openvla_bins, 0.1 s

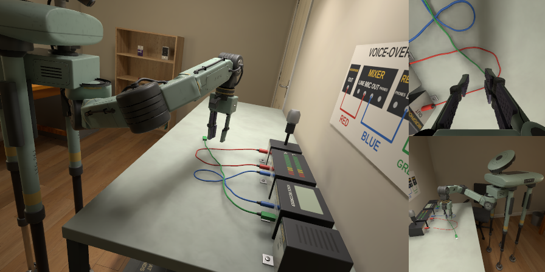R 47 -3 841, -14 92 35, -86 -29 42, 32. Base. Camera 381, 14 -92 -36

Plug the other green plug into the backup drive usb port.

124 121 146 131 112 122 69 128 128 128
